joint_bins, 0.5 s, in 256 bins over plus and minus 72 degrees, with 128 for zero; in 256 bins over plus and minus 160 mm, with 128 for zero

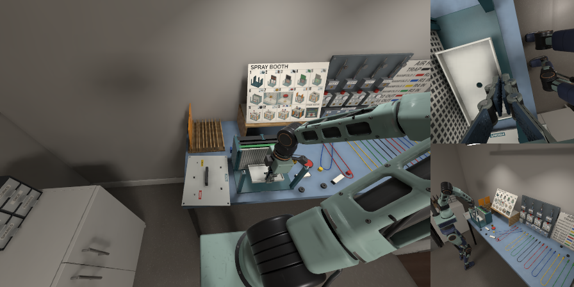R joints 81 43 64 136 -65 43 123, 324 -140 94, -1 0 -100, -100 0 1, 2. Torso joints 434. Base. Head -5 49. Camera -2 129 728, 66 -5 -75, -8 -100 0

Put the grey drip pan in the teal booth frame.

121 131 119 128 120 123 134 0 128 128 128 128 128 128
